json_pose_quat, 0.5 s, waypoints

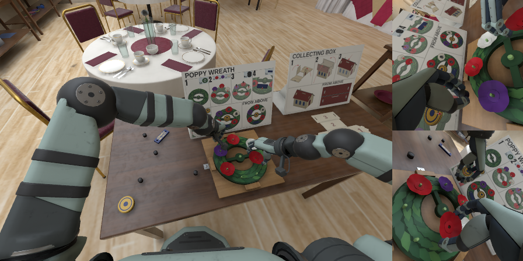R 406 -251 75, -1 1 -100, 83 56 0, 50, tips 13 6 105, 20 68 105, 5 70 105, -8 35 49. L 501 -111 74, 1 0 -100, -78 63 -1, 11, tips 13 -28 104, 20 -53 105, 5 -51 105, -8 -36 48. Base. Camera 129 -6 604, 62 -3 -79, -5 -100 0
{"right": {"position": [0.406, -0.251, 0.075], "rotation": [0.008, -0.470, -0.883, -0.003], "gripper": 0.050, "thumb": [0.013, 0.006, 0.105], "index": [0.020, 0.068, 0.105], "middle": [0.005, 0.070, 0.105], "ring": [-0.008, 0.035, 0.049]}, "left": {"position": [0.501, -0.111, 0.074], "rotation": [0.004, -0.430, 0.903, -0.001], "gripper": 0.011, "thumb": [0.013, -0.028, 0.104], "index": [0.020, -0.053, 0.105], "middle": [0.005, -0.051, 0.105], "ring": [-0.008, -0.036, 0.048]}, "base": [0.000, 0.000, 0.000]}

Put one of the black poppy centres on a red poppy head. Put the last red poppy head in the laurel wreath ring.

{"right": {"position": [0.404, -0.288, 0.065], "rotation": [0.007, -0.489, -0.872, -0.002], "gripper": 0.035, "thumb": [0.013, 0.014, 0.105], "index": [0.019, 0.064, 0.105], "middle": [0.005, 0.066, 0.105]}, "left": {"position": [0.512, -0.188, 0.067], "rotation": [0.003, -0.367, 0.930, -0.001], "gripper": 0.000, "thumb": [0.013, -0.035, 0.102], "index": [0.020, -0.050, 0.104], "middle": [0.005, -0.049, 0.104], "ring": [-0.008, -0.035, 0.048]}}
